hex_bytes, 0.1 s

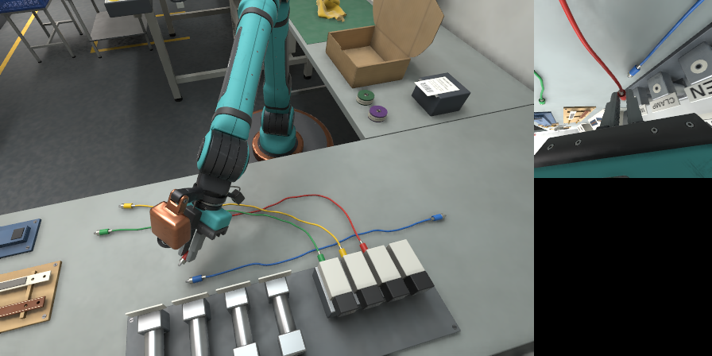R -181 556 225, -39 73 -55, 82 0 -58, 13. Camera 625, -2 80 60, 100 3 0

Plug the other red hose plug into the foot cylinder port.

83E8967BD7597FD748FFF
